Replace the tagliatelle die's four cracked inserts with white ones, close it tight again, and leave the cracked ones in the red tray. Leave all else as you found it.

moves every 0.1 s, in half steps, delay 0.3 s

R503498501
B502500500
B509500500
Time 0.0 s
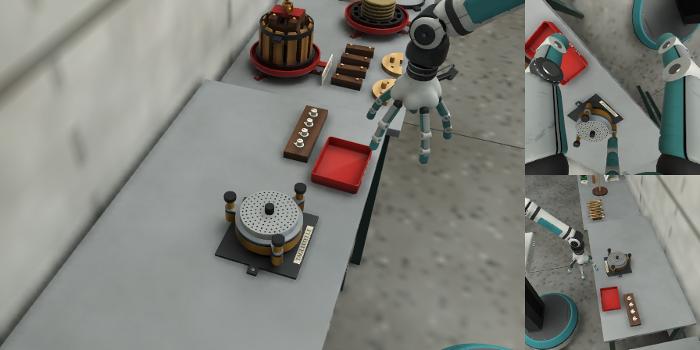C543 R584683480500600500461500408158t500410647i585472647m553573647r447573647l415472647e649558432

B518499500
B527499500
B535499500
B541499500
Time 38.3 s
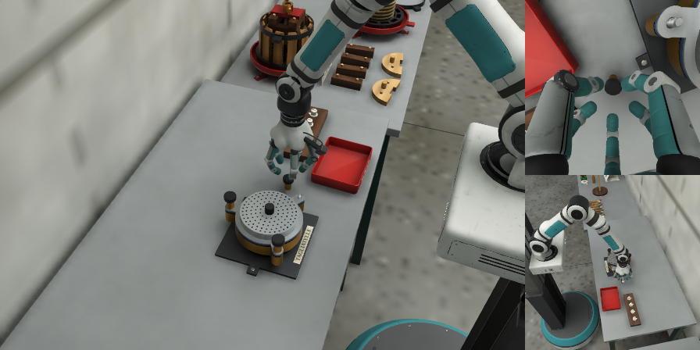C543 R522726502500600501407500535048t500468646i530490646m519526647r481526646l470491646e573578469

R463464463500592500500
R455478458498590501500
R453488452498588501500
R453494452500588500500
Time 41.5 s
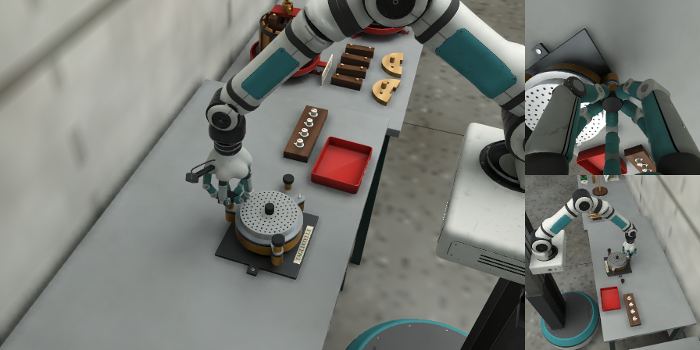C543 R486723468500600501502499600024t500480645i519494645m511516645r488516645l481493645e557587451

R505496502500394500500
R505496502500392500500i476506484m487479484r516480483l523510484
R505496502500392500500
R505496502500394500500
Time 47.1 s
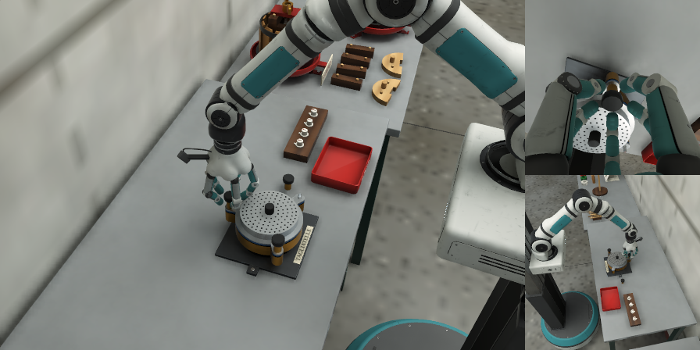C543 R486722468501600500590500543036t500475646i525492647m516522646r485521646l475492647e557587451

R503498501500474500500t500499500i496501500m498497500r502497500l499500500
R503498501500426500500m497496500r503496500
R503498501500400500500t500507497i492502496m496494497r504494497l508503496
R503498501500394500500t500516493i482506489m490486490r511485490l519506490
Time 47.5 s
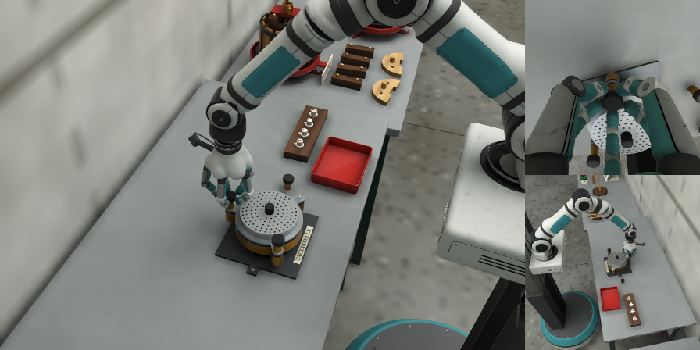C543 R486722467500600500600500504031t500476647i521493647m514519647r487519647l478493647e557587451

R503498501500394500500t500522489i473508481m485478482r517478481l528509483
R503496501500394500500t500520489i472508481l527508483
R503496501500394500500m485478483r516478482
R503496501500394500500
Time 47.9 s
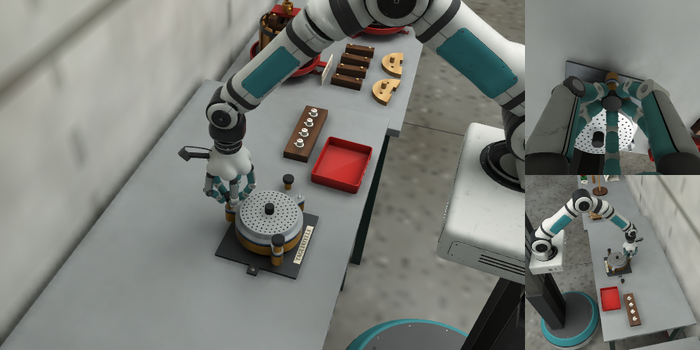C543 R486722468500600500572500569025t500479646i520495646m511516645r488516646l480494645e557587451

R503496501500392500500t500519489
R503496501500392500500i473506482m486478483
R503496501500394500500
R503496501500394500500
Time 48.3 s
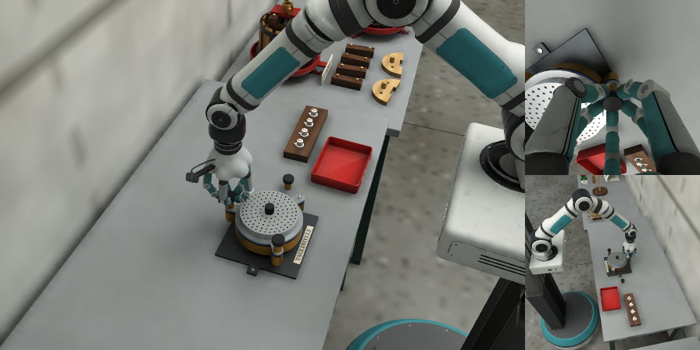C543 R486722468500600500502500600024t500480646i519496646m511516645r488516646l481494645e557587451

R503496501500394500500
R503496501500394500500
R504496500500394500500r517479482
R504496500500392500500
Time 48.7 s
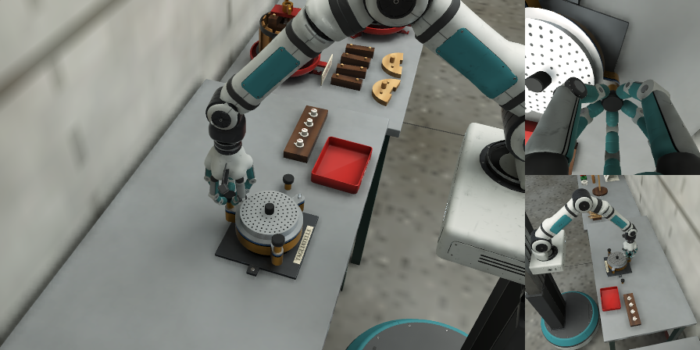C543 R486722468500600500430500572024t500480646i519495646m511516645r488516646l481494645e557587451

R504496500500392500500
R504496500500394500500
R504496500500394500500
R503496501500394500500
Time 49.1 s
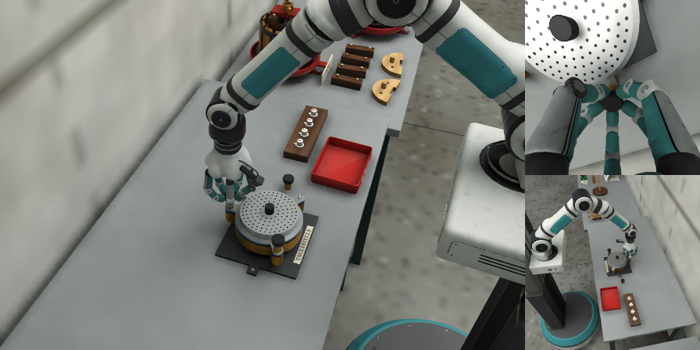C543 R486722468500600500400500500024t500480646i519495646m511516645r489516646l481495645e557587451

R503496501500394500500
R505496502500394500500
R504496503498394501500
R504496503498394501500
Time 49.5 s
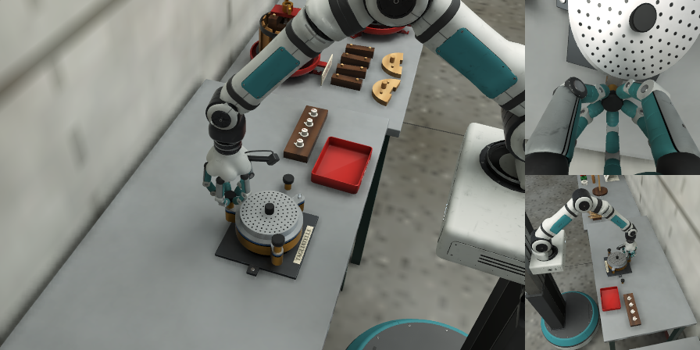C543 R486722467500600500429500430024t500480646i519495646m511516645r489516646l481495645e557587451

R503496501500392500500
R503496501500392500500
R503496501500394500500
R504496503500394500500t500511494i484504491m492487492r510488492l515505492
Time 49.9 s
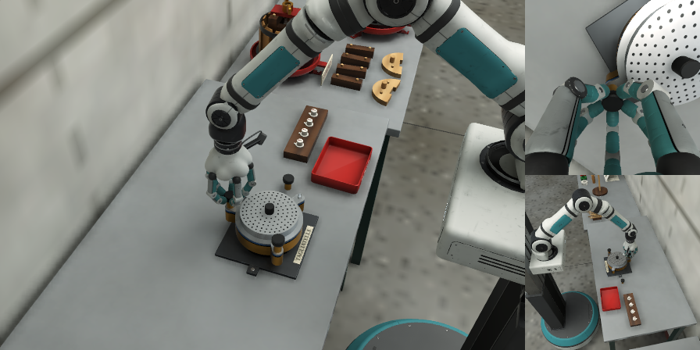C543 R486722467500600500500500400024t500480646i519495646m511516645r489516646l481495645e557587451

R504496503500394500500t500501499i498500499m499499499r501499499l502501499
R504496503498410501500t500499500i501500500m500501500r500501500l499500500
R503496501498450501500
R503498501500484500500t500499500m501500500r500500499
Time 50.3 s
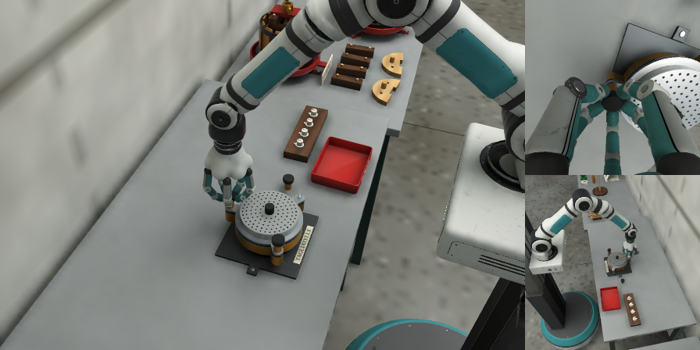C543 R486722467500600500571500430024t500480646i520495646m511517645r488516646l481495645e557587451

R503498501i500499499r500500499l500500499
Rt500496499i504498499m503503499r498503499l497499499
Rt500492500i509495500m506506500r495507500l492497500
R503498501500524500500l491497501
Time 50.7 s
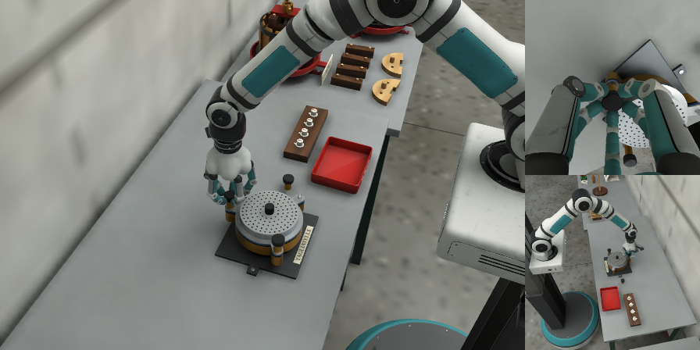C543 R486722468500600500590500456029t500477646i521495646m512519646r487518646l479494646e557587451

R503498501500566500500i505497501l494498501
R503498501500596500500r498502501l498499501
R503498501500606500500
R503498501500606500500m500501501
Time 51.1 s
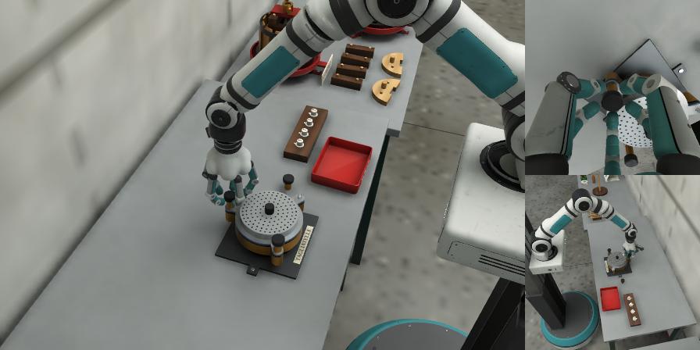C543 R486722468500600500583500445043t500470646i529491646m517523646r483524646l472491646e557587451

R503498501501606502500
R503498501501606502500
R503496501500606500500
R503498501500606500500
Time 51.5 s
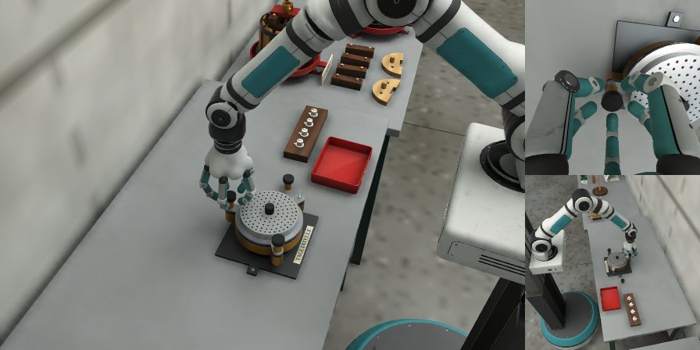C543 R486722467500600500521500402046t500469646i530491646m518525646r481525647l471491646e557587451

R503498501500608500500
R503498501500608500500
R503498501498606501500
R503498501498606501500
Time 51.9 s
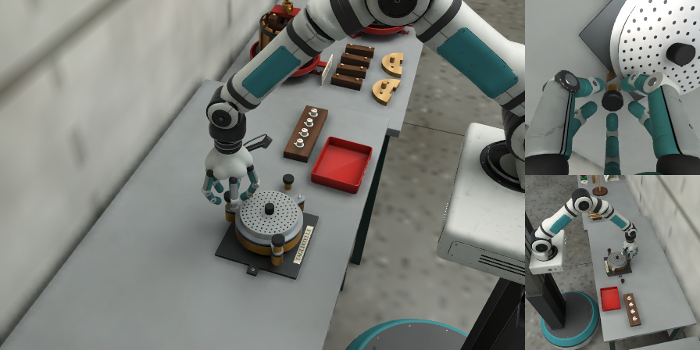C543 R486722467500600500445500417046t500469646i530491646m518525647r481525647l471491646e557587451

R504498503500606500500
R503498501500606500500
R503498501500606500500
R503498501500606500500
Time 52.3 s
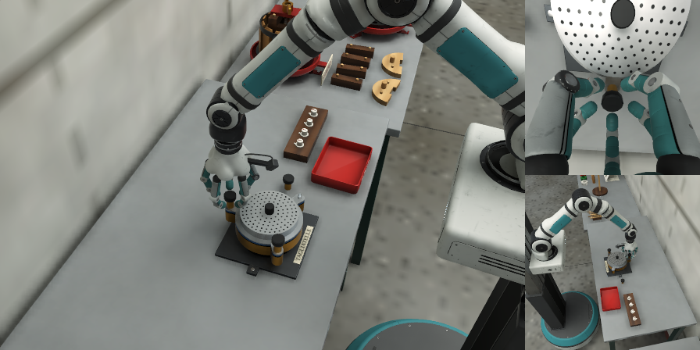C543 R486722467500600500402500481046t500469646i530490646m518525647r481525647l471491646e557587451

R503498501500606500500
R503498501500606500500
R503498501500606500500
R503498501501608502500
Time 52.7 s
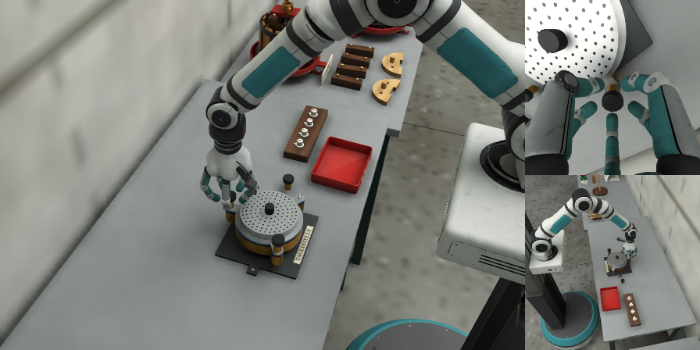C543 R486722467500600500417500556046t500469646i530490646m518525647r481525647l471491646e557587451

R503498501501608502500
R503496501498606501500
R503496501498606501500
R503498501500606500500
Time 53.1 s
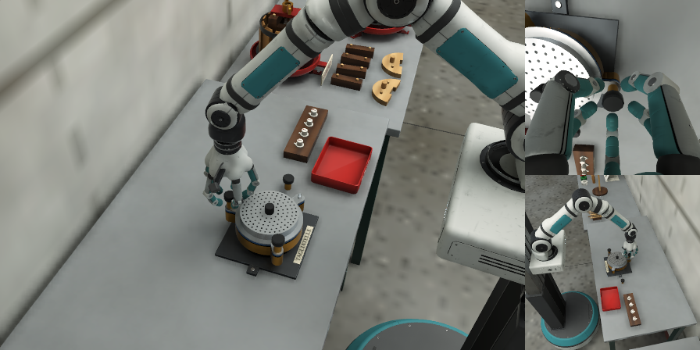C543 R486722467500600501483499598046t500469646i530490646m518525647r481525647l471491646e557587451

R503498501500606500500t500502501i498501500m498497500r502498500l502500500
R503498501500606500500t500505501i494502500m496494500r504495500l506502500
R504498503500606500500t500508500i491503500m494492499r506493500l509503500
R503498501500606500500t500506500i490503500m496495500l510503500
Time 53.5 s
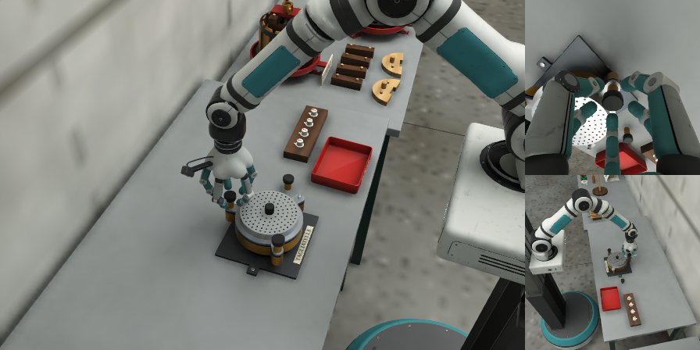C543 R486722467500600500557500582046t500469646i530491646m518525647r481525647l471491646e557587451

R503498501500596500500t500506500i495501500m497495500r503496500l505501500
R503498501500558500500t500501500i499500500m499499500r501499500l501500500
R503498501500508500500t500507497i491504495m494492495r506492495l509503495
R503498501500454500500t500514492i480507488m487483488r512483488l520506488
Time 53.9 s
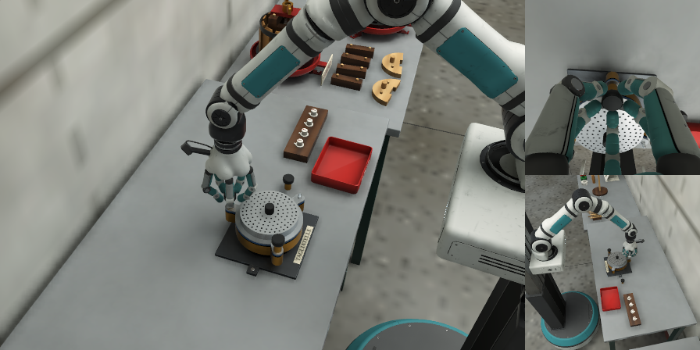C543 R486722467500600500598500518030t500477647i521493647m513518647r487519647l479493647e557587451

R503498501501414502500t500520488i472509481m483477481r516477482l528509481
R503496501501396502500t500517490i476508484m486480484r514481485l524508484
R503494501500392500500t500518489i474508482m485478482r516479483l526509482
R503494501500394500500m485478483
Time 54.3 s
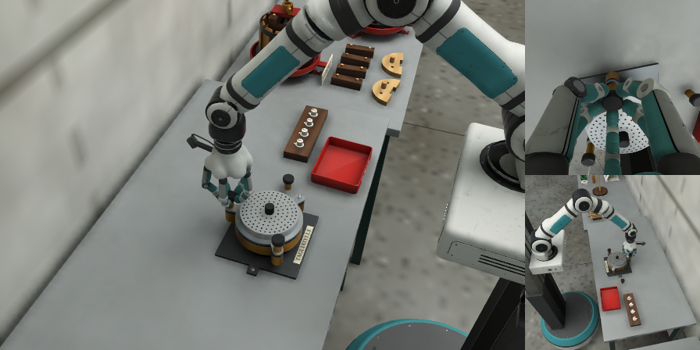C543 R486722467501600500597500525024t500479646i519494646m511516646r488516645l481494646e557587451

R503494501500394500500r515479484
R503494501500394500500
R503494501500394500500
R503494501500392500500
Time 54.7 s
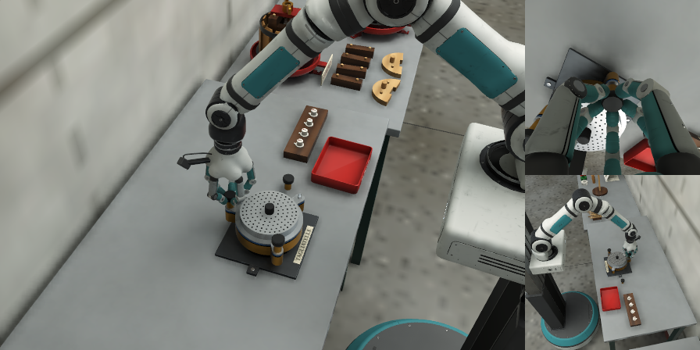C543 R486722467500600500551500586024t500480645i519494646m511516646r489516645l481494645e557587451

R503494501500392500500
R503494501500394500500
R503494501500394500500
R503494501500394500500
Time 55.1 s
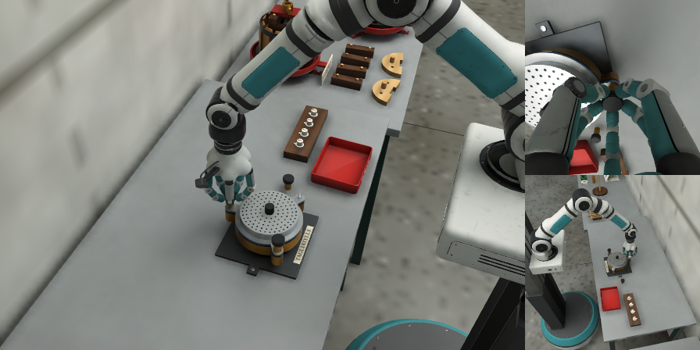C543 R486722468500600501474499597024t500480645i519494646m511516646r489516645l481494645e557587451

R503494501500394500500
R503494501500394500500
R504494500500394500500
R504494500499394498500
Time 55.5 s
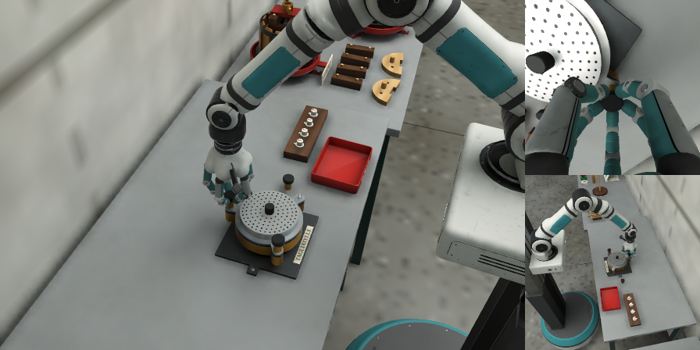C543 R486722468500600501413500550024t500480645i519494646m511516646r489516645l481494645e557587451

R503494501499392498500
R504494500500392500500i474507483
R504494500500394500500
R503494501500394500500
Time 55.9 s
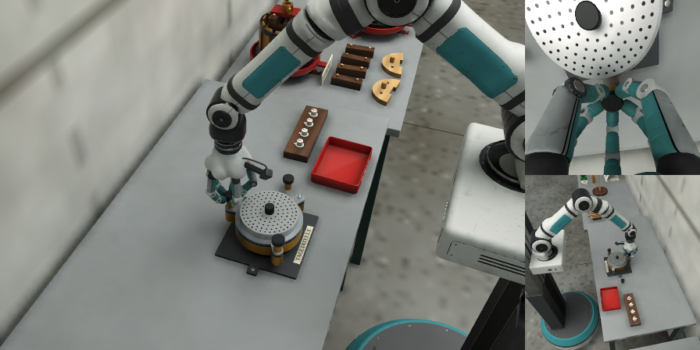C543 R486722467500600500404500474024t500480645i519494646m511516646r489516645l481494645e557587451

R503494501500394500500
R505494502500394500500
R504494503500394500500
R503494501500394500500
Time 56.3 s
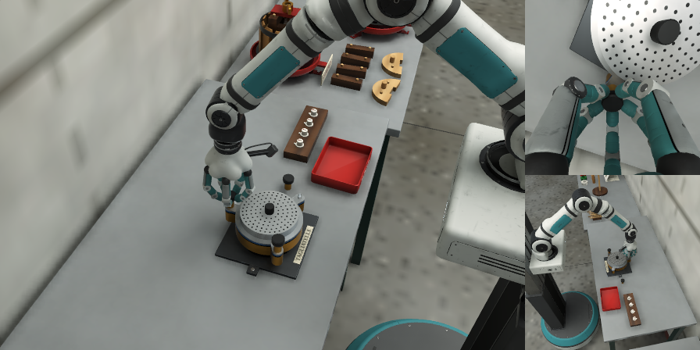C543 R486722467500600500451500413024t500480645i519493646m511516646r489516645l481494645e557587451

R503494501500392500500
R503494501500392500500t500516491i477506486m487481486r514482487l522507486
R503494501500394500500t500507497i490503495m494492495r506492495l510503495
R504494503500396500500t500499500i500501500m499500500r499500500l500500501
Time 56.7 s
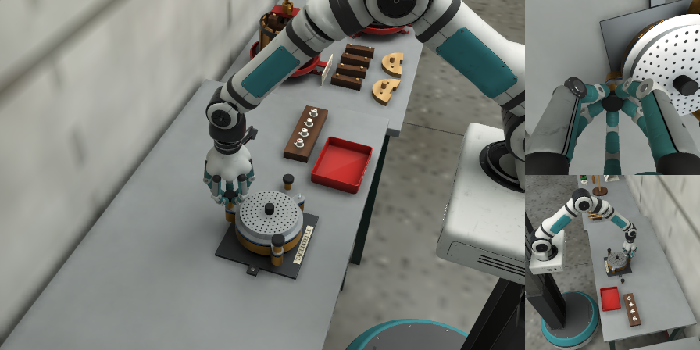C543 R486722467500600500527500404024t500480645i519493646m511516646r489516645l481494645e557587451

R504496503500424500500i501500500m500501500l499500500
R503496501500466500500r500501500
Rt500500499i500499499m501500499l500500499
R503498501t500498499i501499499m502501499r500502499l499500499
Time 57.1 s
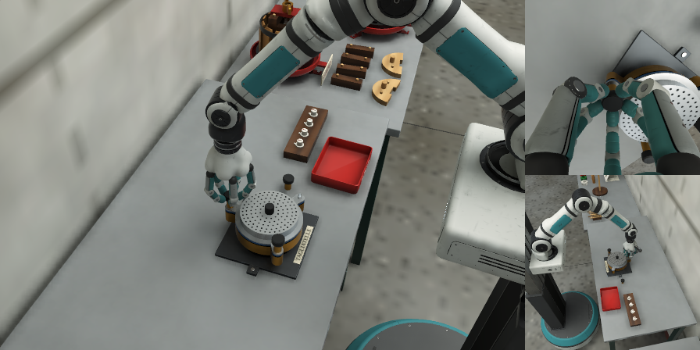C543 R486722467500600500586500449027t500478646i520494646m512517646r487517646l480493647e557587451

Rt500494500i506497500m505505500r497505500l494498500
R503498501500508500500t500491501i508497500m506507500r495508500l491497500
R503498501500544500500t500494501i507498501m504506501r496506501l493498501
R503498501501584502500
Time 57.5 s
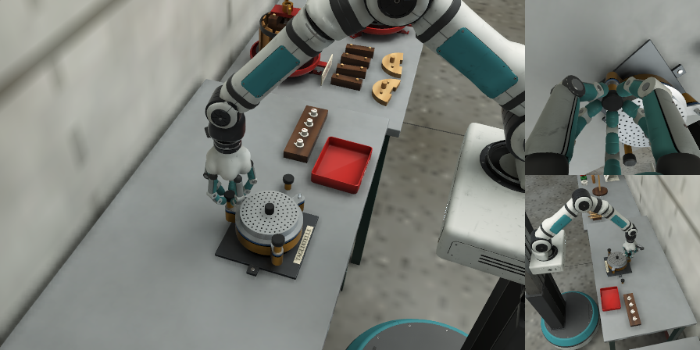C543 R486722467501600500590499456030t500477645i522493646m513519646r487518646l478493646e557587451

R503498501501604502500
R503498501500606500500
R503498501498606501500
R503498501498606501500
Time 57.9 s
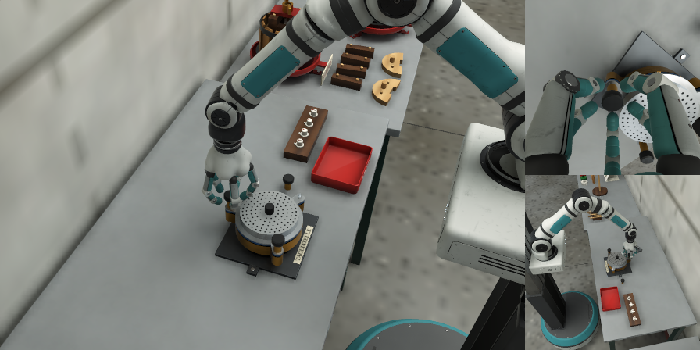C543 R486722467500600500564500423045t500469646i529490646m518525646r483524646l471491647e557587451

R504498503500606500500m501500500
R504498503500606500500
R503498501500606500500
R503498501500606500500
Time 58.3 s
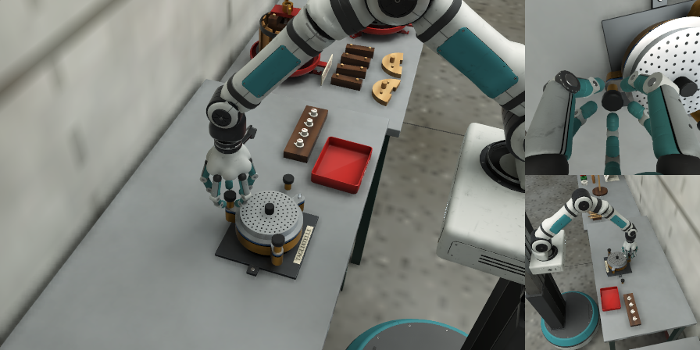C543 R486722467500600500491500400045t500469646i529490647m518525646r482525646l471491647e557587451

R503498501500606500500
R503498501500608500500
R503496501500608500500
R503498501500606500500
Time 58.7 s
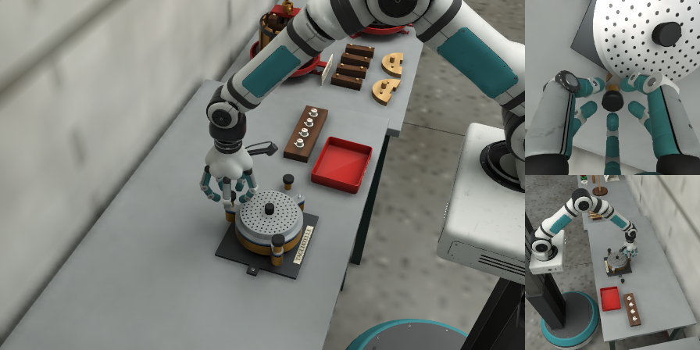C543 R486722468500600500423500436045t500469646i529490647m518525646r482525646l471491647e557587451

R503498501500606500500
R503498501498606501500
R503496501498606501500
R503498501500606500500
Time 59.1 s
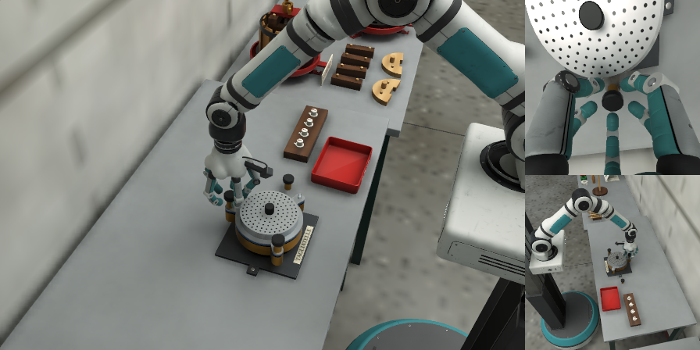C543 R486722468500600501401500510045t500469646i529490647m518525646r482525646l471491647e557587451

R503498501500606500500
R503498501500606500500
R503498501500608500500
R503498501500608500500
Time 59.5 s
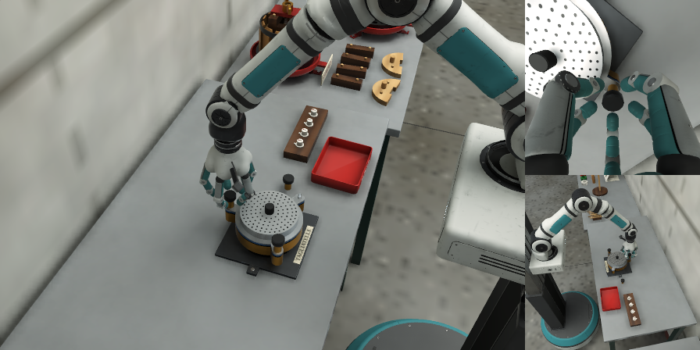C543 R486722467500600500437500578045t500469646i529490647m518525646r482525646l471491647e557587451

R503498501501606502500
R503498501501606502500
R503498501500606500500t500501500i499500500m499500500l501500500
R503498501500606500500t500504500i496501500m497497500r502497500l505501500
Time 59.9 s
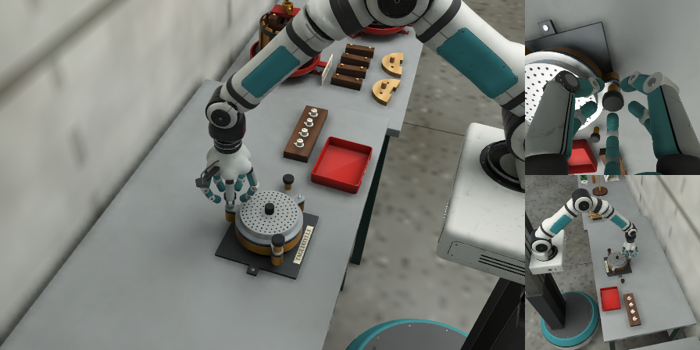C543 R486722467500600500512500599045t500469646i529490647m518525646r482525646l471491647e557587451

R504498503500606500500t500507500i493503500m495494500r504494500l508503500
R503496501500606500500t500510500i490503500m494491500r506491500l510503500
R503496501500606500500t500505500i495502500m497496500r503496500l505502500
R503498501500578500500t500505500i495502500m497495500r503496500l505502500
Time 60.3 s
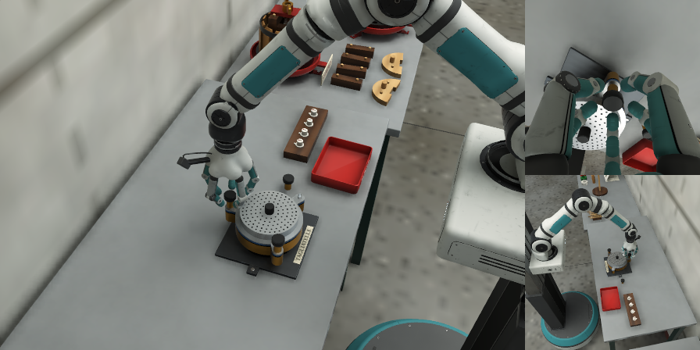C543 R486722467500600500579500561042t500472646i527491647m517524647r483524646l473491647e557587451

R503498501500534500500t500504498i494502497m496495497r504495497l507502496
R503498501500480500500t500512493i483506490m490486490r510486490l518505489
R503498501500430500500t500519488i474509482m484478482r515479483l527508481
R503498501500402500500t500520488i473509481m484478482r516479483l527509481
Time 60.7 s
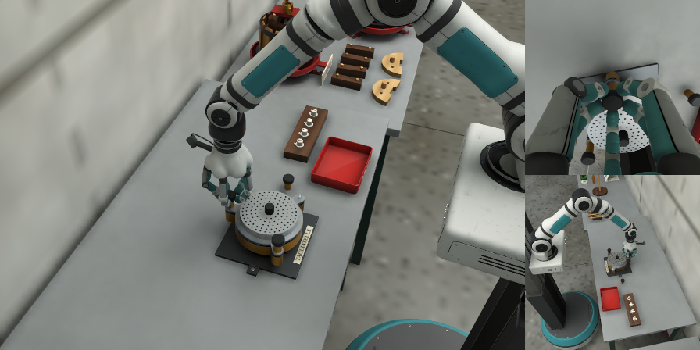C543 R486721467500600500600500502028t500478647i521493647m513518647r487518647l480494647e557587451

R503496501500394500500t500519489i474508482
R503496501498394501500m485478483l526508482
R503496501498394501500
R503496501500394500500
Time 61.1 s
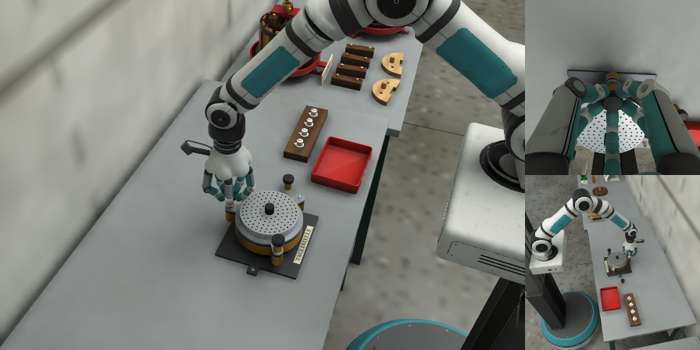C543 R486722467501600500586499552024t500480645i519494646m511516645r488516645l482494646e557587451

R503496501500392500500
R503496501500392500500
R503496501498394501500
R503496501498394501500
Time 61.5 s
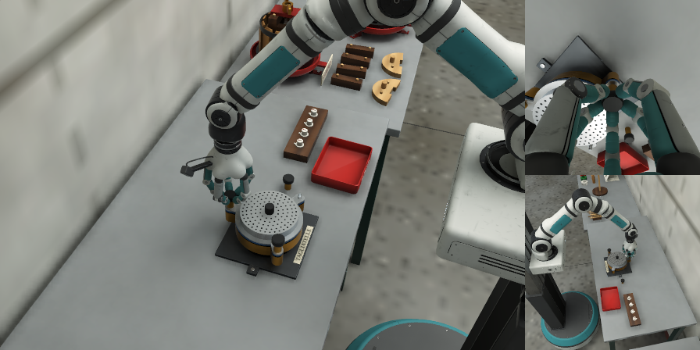C543 R486722467501600500523499597024t500480645i519494645m511516645r489516645l482494646e557587451

R503496501500394500500
R503496501500394500500
R503496501500394500500
R503496501500394500500
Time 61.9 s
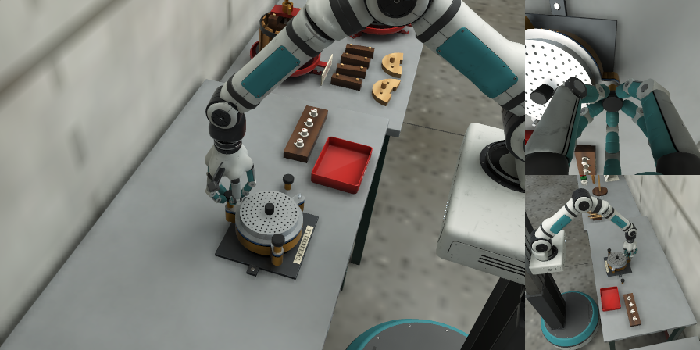C543 R486722468500600500447500585024t500480645i519494645m511516645r489516645l482494646e557587451

R503496501500392500500
R503496501500392500500
R503496501500394500500
R504496500500394500500
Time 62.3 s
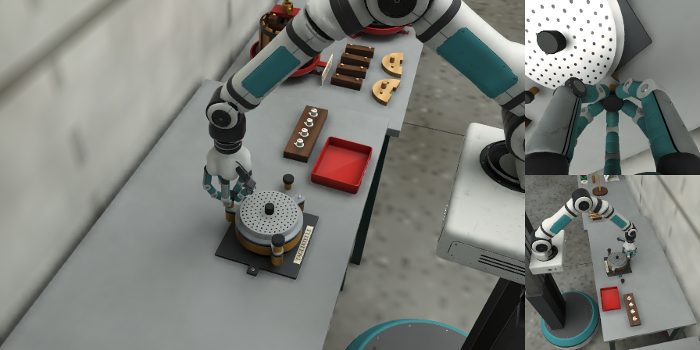C543 R486722468500600500403500522024t500480645i519494645m511516645r488516645l481494646e557587451

R504496500500394500500
R503496501500394500500i474507483m486478483
R503496501500394500500
R504496500500394500500
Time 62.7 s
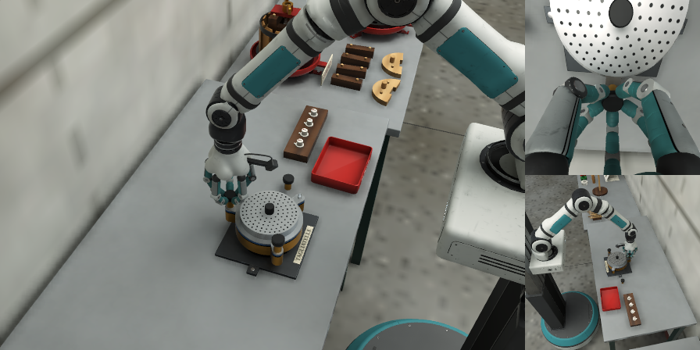C543 R486722468500600500416500446024t500480645i519494645m511516645r488516645l481494646e557587451

R504496500500394500500
R503496501500392500500
R504496503500392500500
R504496503500394500500
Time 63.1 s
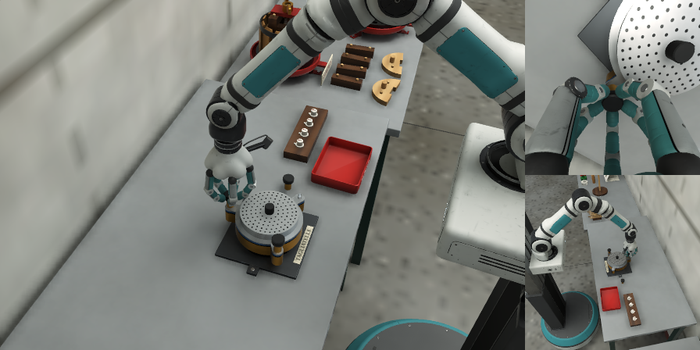C543 R486722467500600500478500402023t500480645i519494645m511516645r488516645l481494646e557587451

R503496501500394500500t500512494i483504491m491486491r510487492l517505491
R503496501500394500500t500502499i497501499m498497499r502498499l503501499
R504496503500406500500t500499500i501500500m500501500r500501500l499500500
R504496503500446500500
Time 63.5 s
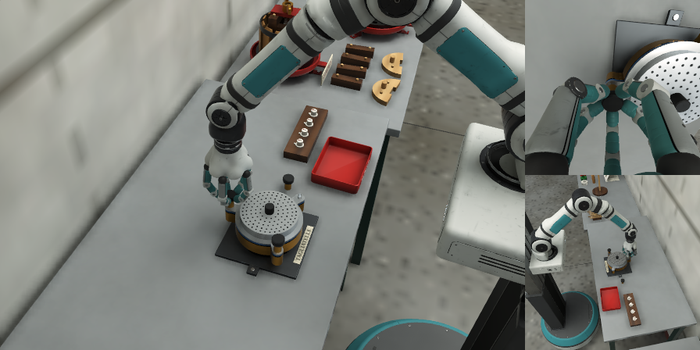C543 R486722467500600500554500416024t500480645i519494646m511516645r489516645l481494646e557587451

R503498501500482500500t500500499i500500499m501500499r500500499l500500499
R503498501t500500499i500500499m501500499r500500499l500500499
Rt500496499i503498499m503502499r498503499l497499499
Rt500491500i508497500m506507500r495508500l491498500
